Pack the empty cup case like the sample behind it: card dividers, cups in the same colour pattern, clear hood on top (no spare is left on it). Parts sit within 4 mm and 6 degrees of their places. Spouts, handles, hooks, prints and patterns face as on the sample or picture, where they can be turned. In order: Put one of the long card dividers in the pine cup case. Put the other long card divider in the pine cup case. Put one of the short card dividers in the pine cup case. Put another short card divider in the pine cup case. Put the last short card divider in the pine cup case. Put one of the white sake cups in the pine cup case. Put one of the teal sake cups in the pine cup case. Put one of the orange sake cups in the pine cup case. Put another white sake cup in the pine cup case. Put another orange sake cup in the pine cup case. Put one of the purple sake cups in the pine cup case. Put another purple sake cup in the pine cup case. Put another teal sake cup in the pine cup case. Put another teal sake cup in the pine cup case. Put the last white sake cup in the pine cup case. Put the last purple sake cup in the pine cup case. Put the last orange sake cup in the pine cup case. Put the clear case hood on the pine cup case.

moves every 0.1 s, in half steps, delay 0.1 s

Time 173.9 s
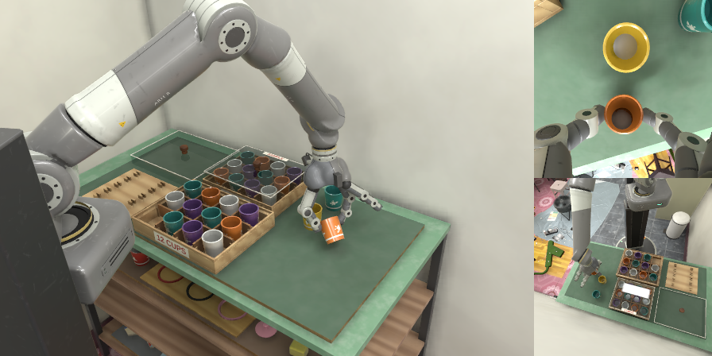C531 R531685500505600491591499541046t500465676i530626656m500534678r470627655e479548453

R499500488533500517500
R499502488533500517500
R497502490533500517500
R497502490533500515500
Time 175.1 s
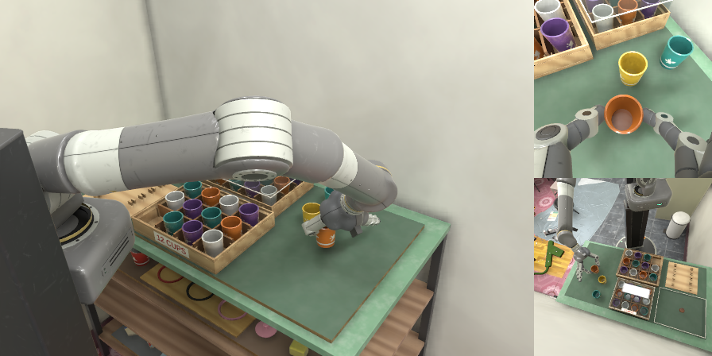C531 R529686495474575561591499541046t500465676i530626656m500534678r470627655e492577394

R498500500506500502500
R498500500502500500500
hold
hold
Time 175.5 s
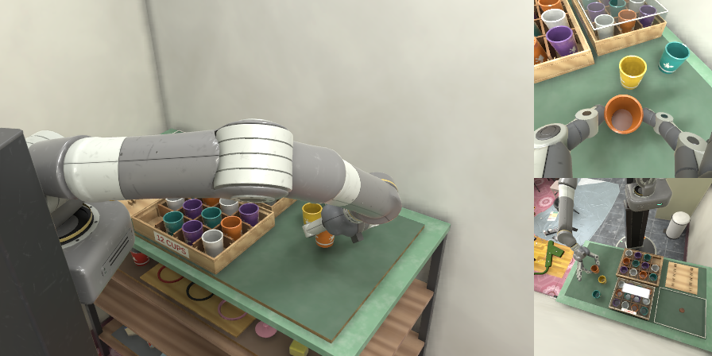C531 R528686495473572564591499540046t500465676i530626656m500534678r470627655e492579392

R498506500502500500500
R496512500504500502500
R498514500
R500512500502500500500
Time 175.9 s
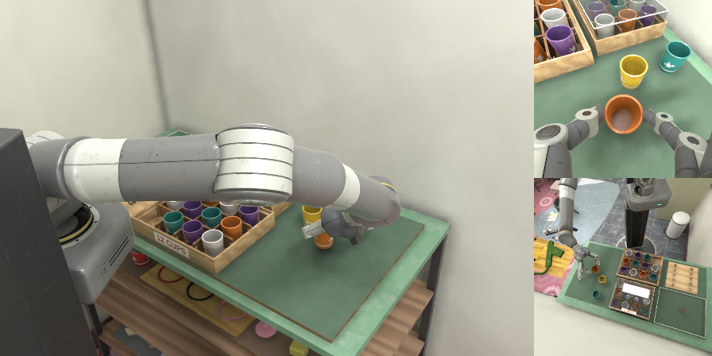C531 R528687495472571565591499540046t500465676i530626656m500534678r470627655e492581392

R500510500
R500508498
R500506500
hold
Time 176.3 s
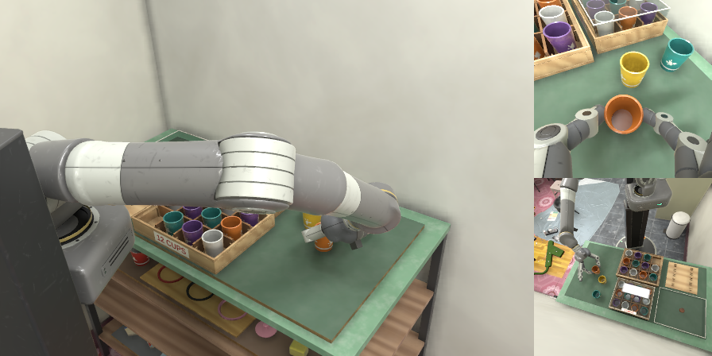C531 R528690495472570566591499540046t500465676i530626656m500534678r470627655e492584391

hold
hold
Rt500501500m500499500
Rt500499500m500499500
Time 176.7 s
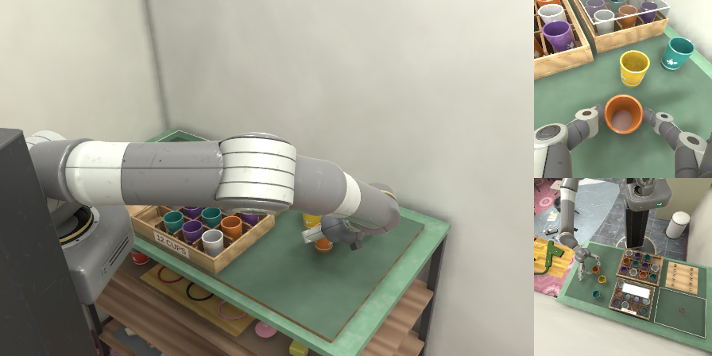C531 R528690495472570565591499540046t500465676i530626656m500534678r470627655e492584392

Rt500498500m500501500
Rt500497500m500502500
Rt500497500m500504500
Rt500492500m500508500
Ri500499501m500506500r500499501
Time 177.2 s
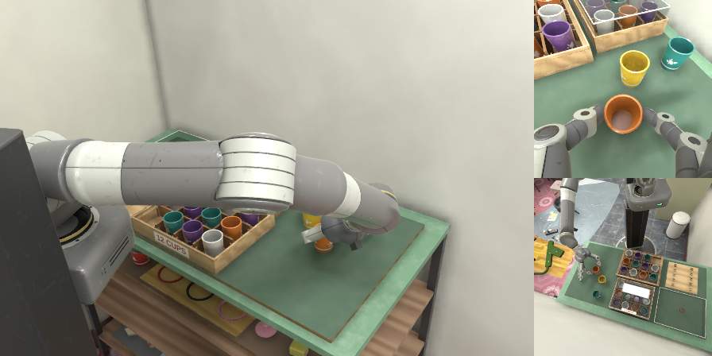C531 R528690495472570565591499540053t500461676i530626656m500538678r470627655e492584392

hold
Rr500498502
hold
hold
hold
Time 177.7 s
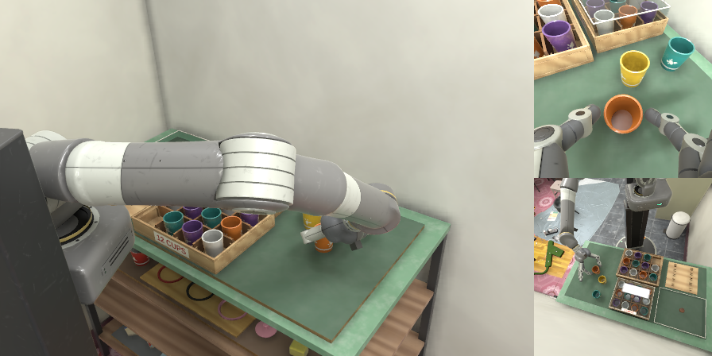C531 R528690495472570565591499540064t500455676i530625656m500542678r470625657e492584392

R500496500498502500500
R498490500492508497500e496476500
R496486502485520493500
R494488504475534492500
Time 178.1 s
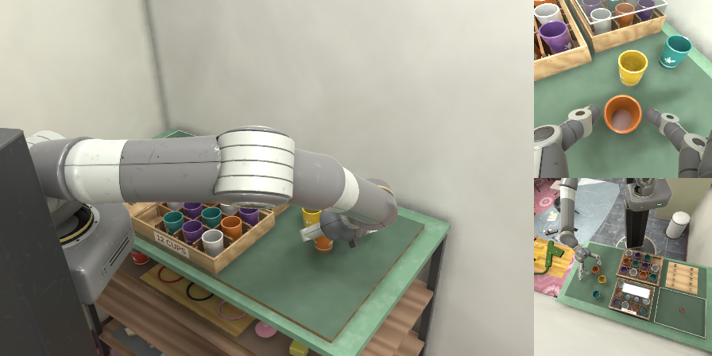C531 R528689495476573564593499536064t500455676i530625656m500542678r470625657e492581391

R494492506467540491500
R494494506464542493500
R496496506464544495500
R498496504464542499500e466412634
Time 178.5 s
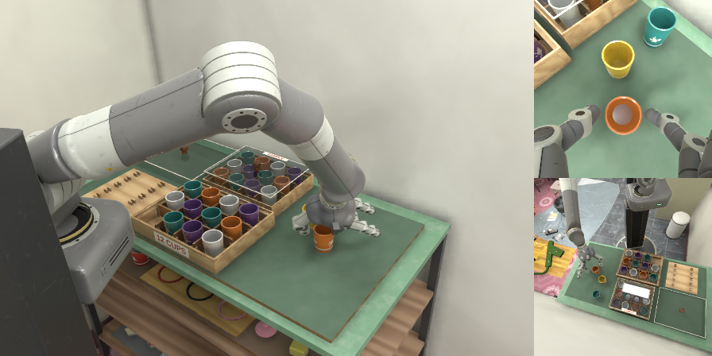C531 R527688496500589545600500501064t500455676i530625656m500542678r470625657e486552413

R500496506464542501500e464438630
R499498508463544505500e464456628
R499496508463544509500e467476622
R501498508463544511500e471494614
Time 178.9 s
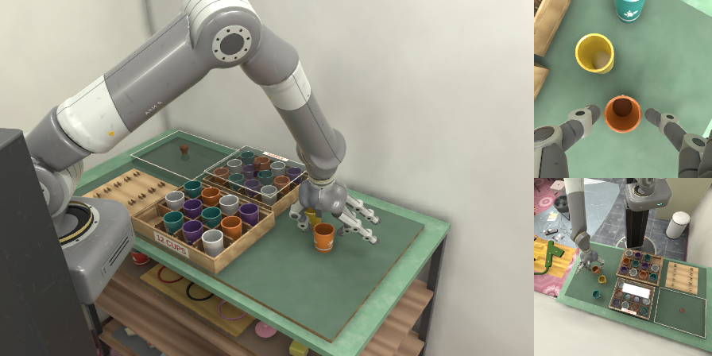C531 R527687496506598519595500468064t500455676i530625656m500542678r470625657e479543439

R504498506467540512500
R502500504475528510500
R500502502485514507500
R500500500494506504500
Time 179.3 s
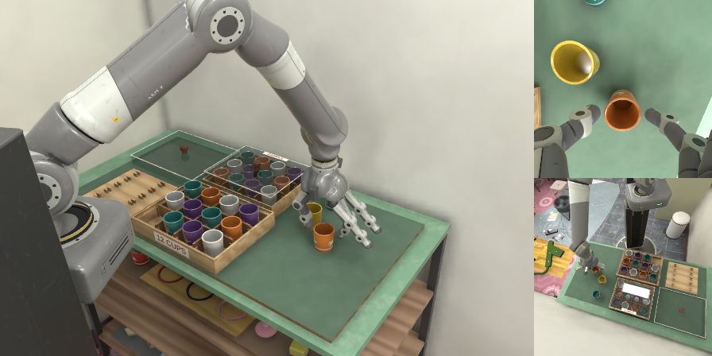C531 R527687497501600501585499448064t500455676i530625656m500542678r470625657e476545453

R500500500
hold
hold
Rt500508500i500501499m500491500r500502498
hold
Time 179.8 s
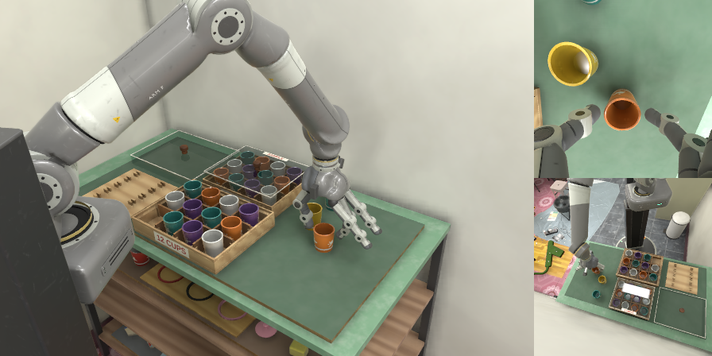C531 R528687497501600500585499447062t500456676i530625656m500541678r470625657e476545454

Rm500491500
hold
Rt500503500m500497500
Rt500504500m500495500
Rt500505500m500494499
Rt500506499m500492498
Rt500506499m500491498
Rt500507498m500490497
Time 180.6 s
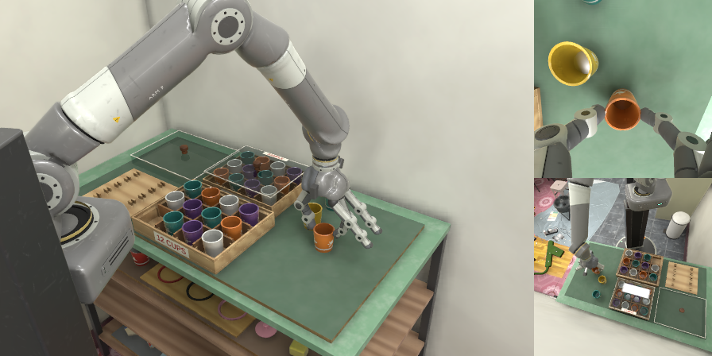C531 R527687497501600500585499447047t500463676i530626656m500534678r470626655e476545454

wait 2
R498486500
R492470501500498500500
R469440508500494500500
R441418516500490500500
